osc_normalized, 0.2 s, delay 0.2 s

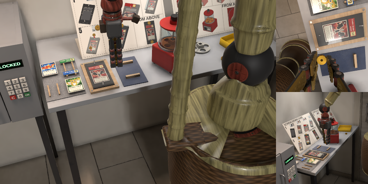R 382 327 121, 0 -1 -100, 100 3 0, 22. Camera -567 368 775, 75 -10 -65, -13 -99 0

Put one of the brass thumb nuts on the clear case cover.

[-0.021, 0.118, -0.132, 0.000, 0.004, 0.019, 0.71]
